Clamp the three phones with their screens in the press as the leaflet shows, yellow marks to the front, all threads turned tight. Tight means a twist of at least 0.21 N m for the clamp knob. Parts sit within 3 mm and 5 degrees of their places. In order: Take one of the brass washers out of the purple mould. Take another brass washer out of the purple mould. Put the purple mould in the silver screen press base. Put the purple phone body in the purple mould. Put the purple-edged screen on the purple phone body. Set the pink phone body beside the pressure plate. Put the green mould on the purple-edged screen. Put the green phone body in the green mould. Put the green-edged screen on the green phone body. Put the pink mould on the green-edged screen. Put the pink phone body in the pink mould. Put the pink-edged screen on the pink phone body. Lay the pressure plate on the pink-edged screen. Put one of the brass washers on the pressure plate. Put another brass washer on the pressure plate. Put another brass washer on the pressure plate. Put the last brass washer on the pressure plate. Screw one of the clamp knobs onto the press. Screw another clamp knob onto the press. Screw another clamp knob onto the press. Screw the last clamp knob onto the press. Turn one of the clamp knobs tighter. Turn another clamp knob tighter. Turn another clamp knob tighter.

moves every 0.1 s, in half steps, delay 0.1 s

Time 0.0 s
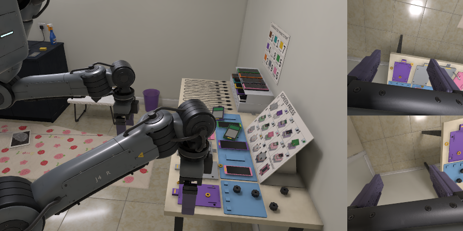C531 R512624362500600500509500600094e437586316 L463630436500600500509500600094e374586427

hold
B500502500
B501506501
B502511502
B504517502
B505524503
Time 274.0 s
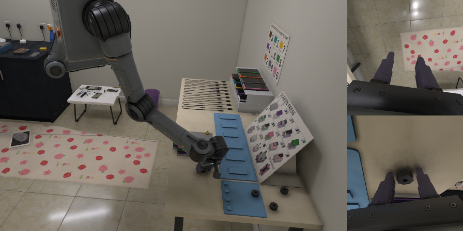C531 R540704472486591538406500465044e471624473 L434662602502600500407502537044e356618560

R506472488
R507464486498500499500
R505464485491500498500
R503468487482500494500
R504474489475500491500
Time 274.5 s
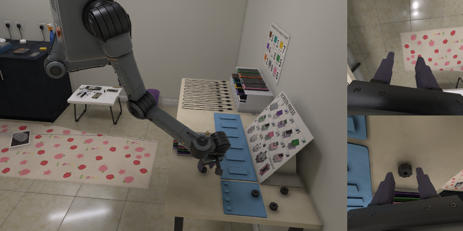C531 R541696468488593534406500465044e470624477 L434662602502600500407502537044e356618560

R501484494478500493500
R501490498485500495500
R502494500493500497500
hold
R500500500
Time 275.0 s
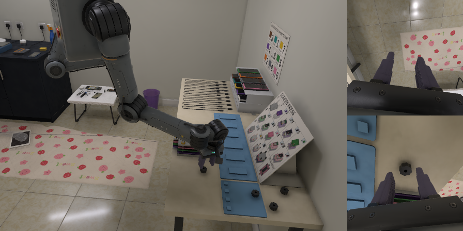C531 R542692467492598520406500465044e464626473 L434662602502600500407502537044e356618560

hold
R500498500500502500503
R500488502496512499500
R499478504493526497500
R498482509489548496500
R496492509483568498500
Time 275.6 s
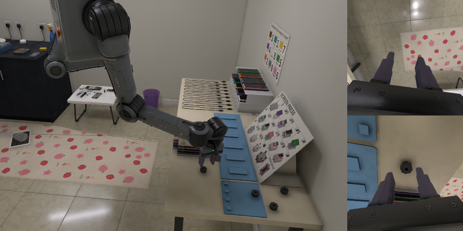C531 R542689468496598517402500479047e458626473 L434662602502600500407502537044e356618560

R496498509480574501500
R496500509482572502500
R496502509486560503500
R496500507491544504500
R497500503494524501500
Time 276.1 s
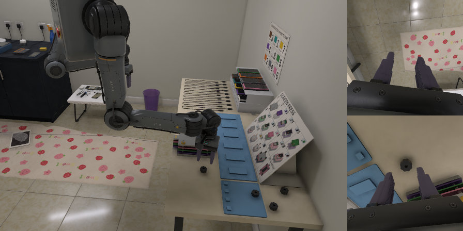C531 R541689470501600501408500540047e452628460 L434662602502600499407502537044e356618560

hold
R500500500
hold
hold
hold
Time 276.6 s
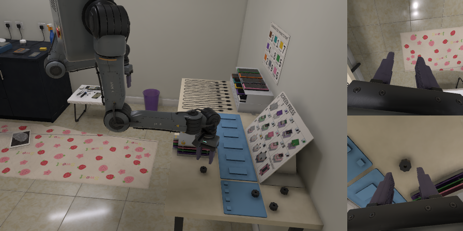C531 R540689471501600499411501546047e452628459 L434662602502600500407502537044e356618560

R500520500500496502500
R500540500500492502500
R500546500500492500500
R500544498500494500500
R500540498
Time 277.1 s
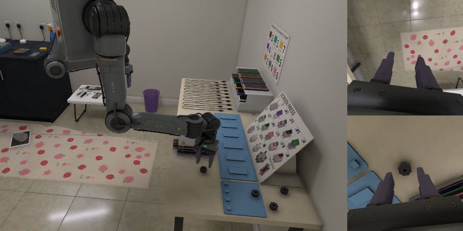C531 R540696471500600499409500542047e453628457 L434662602502600500407502537044e356618560

R500532500
R500522500
R500516500
hold
hold
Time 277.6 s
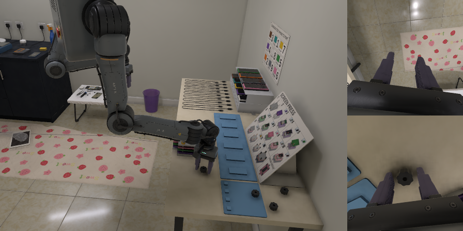C531 R540704470499600499409500541047e455628455 L434662602502600500407502537044e356618560

R500500500
hold
R500500500500500500475
hold
hold
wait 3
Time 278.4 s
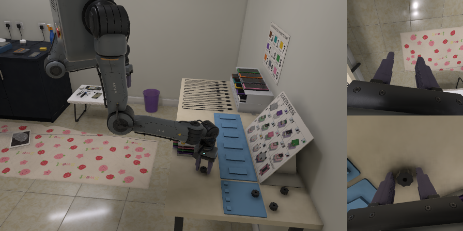C531 R540704470500600499409500541029e455628455 L434662602502600500407502537044e356618560

hold
hold
R500498500
R500484500500500500504
R499464502502498500500
R497436505500492500500
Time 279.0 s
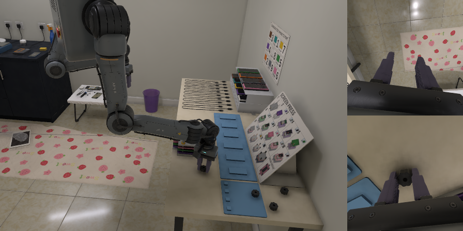C531 R540700471500600500409500541029e454628456 L434662602502600500407502537044e356618560

R492412510500482500500
R481402525500456500500
R469408542500430500500
R459434555499410502500
R456462559499398502500
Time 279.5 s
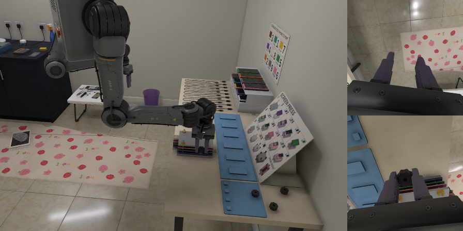C531 R534677479500600500400500492029e447627468 L434662602502600500407502537044e356618560

R455482562500392502500
R455494562500392500500e471496509
R453500562500392500500e469498489
R454500558500396502500e473498488
R464500549500416502500
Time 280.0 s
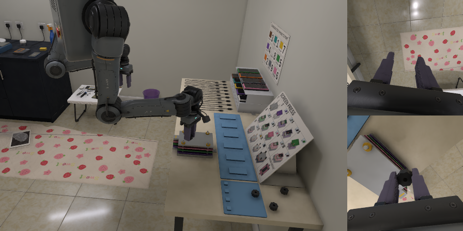C531 R521675496500600499455499411029e440626470 L434662602502600500407502537044e356618560

R474500537500438500500
R486500520502466500500e492498500
R495500505
hold
R500500500500500500500
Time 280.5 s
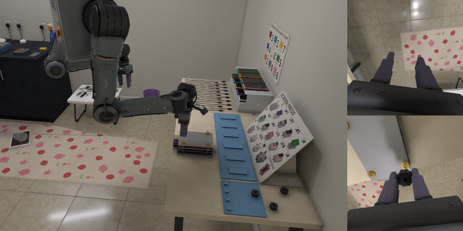C531 R518675501500600500482500402029e438626470 L434662602502600500407502537044e356618560

R500502500
R502516500
R502528500
R502530500
R500526500
R500520500
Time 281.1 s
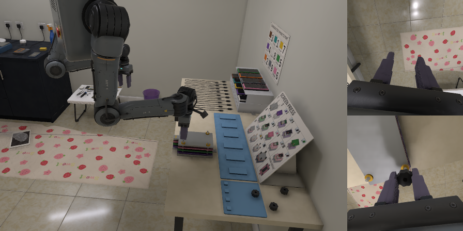C531 R518680501500600500483500402029e440627465 L434662602502600500407502537044e356618560

R500514500
R500512500
R500510500
R500506500
R500502500500500500500
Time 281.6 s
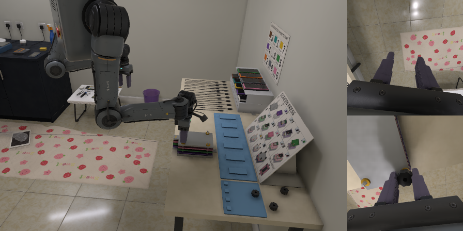C531 R518684501500600500483500402029e442627462 L434662602502600500407502537044e356618560

hold
hold
R500498500500550500500
R500500500500600500500
R500500500500616500500
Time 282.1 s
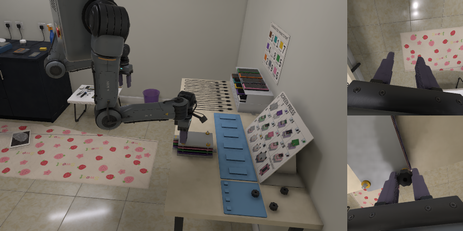C531 R518684501500600500458500409029e441627460 L434662602502600500407502537044e356618560

R500500500500616500500
R500500500500616500500
R500500500500616500500
R500500500500616500500
R500500500500616500500
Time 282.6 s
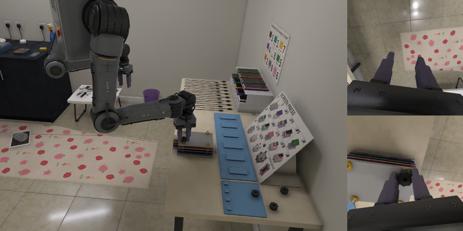C531 R518684501500600500400500497029e440627455 L434662602502600500407502537044e356618560

R498498500500618500500
R498498500500616500500
R498498500500616500500
R498498500500618500500
R498498500500616500500
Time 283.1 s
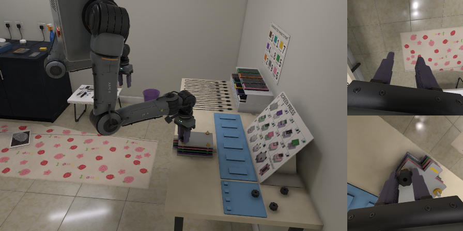C531 R518684501500600500444500583029e442627452 L434662602502600500407502537044e356618560

R499498502500616500500
R499500502500616500500
R499500502500616500500
R499500502500616500500
R499500502500618500500
